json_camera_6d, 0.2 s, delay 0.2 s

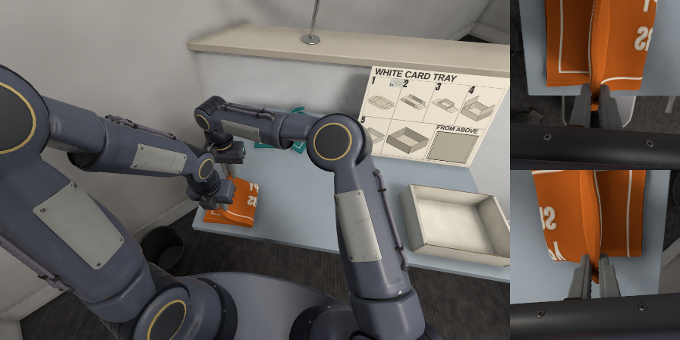R -75 13 740, 12 67 74, -98 -5 20, 8. L -94 102 675, 16 53 83, 97 6 -22, 8. Base. Camera 694, 0 -59 -81
{"right": {"position": [-0.075, 0.013, 0.740], "rotation": [-0.169, 0.744, -0.647, -0.978, -0.045, 0.203], "gripper": 0.008}, "left": {"position": [-0.094, 0.102, 0.675], "rotation": [0.168, -0.847, 0.505, 0.973, 0.060, -0.222], "gripper": 0.008}, "base": [0.000, 0.000, 0.000]}

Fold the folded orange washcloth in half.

{"right": {"position": [-0.100, 0.027, 0.767], "rotation": [-0.168, 0.743, -0.647, -0.965, 0.009, 0.261], "gripper": 0.004}, "left": {"position": [-0.119, 0.116, 0.702], "rotation": [0.170, -0.848, 0.501, 0.959, 0.024, -0.284], "gripper": 0.005}, "base": [0.000, 0.000, 0.000]}
